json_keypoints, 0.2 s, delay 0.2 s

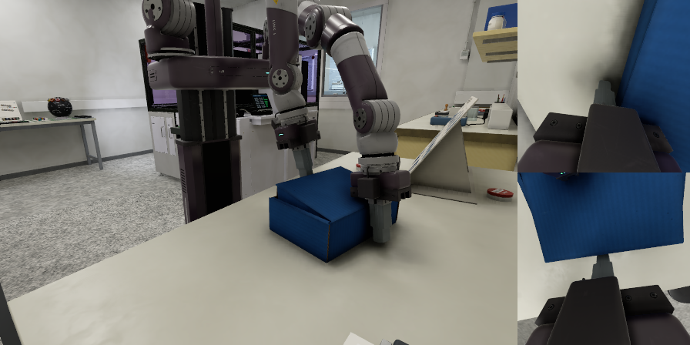R 387 -15 100, 22 12 -97, 0 -99 -12, 0. L 579 -5 21, 21 -7 -98, -98 0 -21, 0. Base. Camera 809 -464 283, -77 57 -28, 59 80 -2
{"right": {"points": [361.1, -29.2, 215.9, 386.9, -5.0, 100.8, 387.0, -24.9, 98.4]}, "left": {"points": [553.7, 3.9, 137.6, 568.8, -4.8, 18.5, 588.4, -4.7, 22.6]}, "base": [0.0, 0.0, 0.000]}

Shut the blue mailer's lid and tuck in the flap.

{"right": {"points": [366.8, -35.4, 248.5, 384.9, -16.1, 131.0, 385.2, -36.3, 129.5]}, "left": {"points": [552.2, 6.2, 130.8, 569.1, -4.0, 12.0, 588.6, -4.1, 16.5]}, "base": [0.2, 0.0, 0.000]}
